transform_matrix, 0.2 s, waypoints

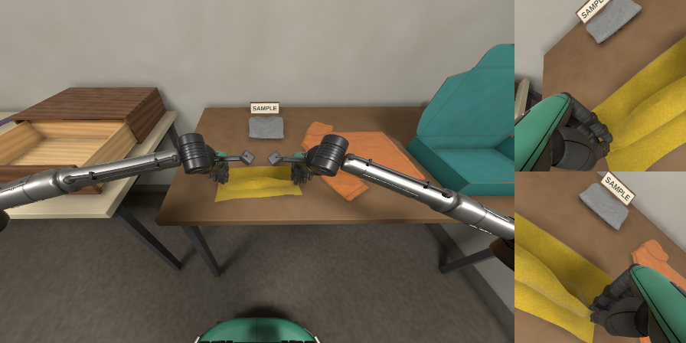R 520 -123 45, 1 1 -100, 100 -1 1, 0, tips 15 45 124, 22 52 126, 4 48 126, -12 47 122, -28 49 109. L 524 106 45, 1 0 -100, -100 0 -1, 0, tips 14 -43 123, 23 -51 126, 3 -50 126, -13 -51 122, -28 -53 110. Base. Head 0 36. Camera 163 0 452, 70 0 -72, 0 -100 0
right matrix: 0.008 1.000 0.010 0.520 1.000 -0.008 0.008 -0.123 0.008 0.009 -1.000 0.045; gripper: 0.000; thumb: 0.015 0.045 0.124; index: 0.022 0.052 0.126; middle: 0.004 0.048 0.126; ring: -0.012 0.047 0.122; little: -0.028 0.049 0.109
left matrix: 0.004 -1.000 0.005 0.524 -1.000 -0.004 0.002 0.106 -0.002 -0.005 -1.000 0.045; gripper: 0.000; thumb: 0.014 -0.043 0.123; index: 0.023 -0.051 0.126; middle: 0.003 -0.050 0.126; ring: -0.013 -0.051 0.122; little: -0.028 -0.053 0.110
base: 0.000 0.000 0.000
head: -0.002 0.621

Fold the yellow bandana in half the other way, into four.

right matrix: 0.009 1.000 0.010 0.520 1.000 -0.009 0.008 -0.123 0.008 0.010 -1.000 0.045; thumb: 0.021 0.084 0.102; index: 0.018 0.026 0.113; middle: 0.005 0.036 0.118; little: -0.027 0.049 0.109
left matrix: 0.004 -1.000 0.004 0.523 -1.000 -0.004 0.002 0.106 -0.002 -0.004 -1.000 0.045; thumb: 0.015 -0.047 0.122; index: 0.022 -0.050 0.125; middle: 0.004 -0.049 0.125
